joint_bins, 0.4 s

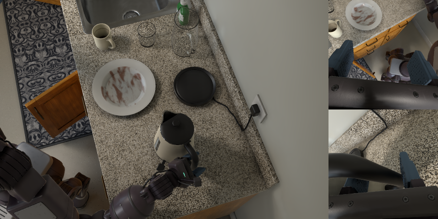R joints -8 35 50 106 -131 50 22, 416 -734 134, 86 -38 -33, -50 -70 -51, 53. L joints 78 53 -21 119 -70 79 4, 452 57 467, 5 -78 -62, -100 -9 3, 94. Torso joints 259. Camera 49 -788 1480, 34 18 -92, 47 -88 1

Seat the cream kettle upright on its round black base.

129 131 131 131 129 134 134 128 128 128 128 128 128 128 128 255 128
